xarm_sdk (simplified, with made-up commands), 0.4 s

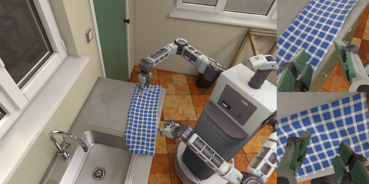R 428 -526 1049, 0 -5 -100, -97 -23 1, 54. L 508 -170 1031, 4 -68 -73, -100 -8 2, 54. Camera 974 276 2090, -35 -56 -75, -85 52 1
right.set_servo_cartesian([428.4, -526.3, 1049.0, 179.2, -2.9, -76.7])
right.set_gripper_position(412)
left.set_servo_cartesian([508.1, -169.6, 1030.8, 178.3, -43.0, -84.1])
left.set_gripper_position(406)

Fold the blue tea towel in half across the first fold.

right.set_servo_cartesian([478.2, -497.8, 1036.4, 179.5, -1.8, -61.7])
left.set_servo_cartesian([469.2, -219.1, 1028.5, 170.6, -38.1, -64.1])
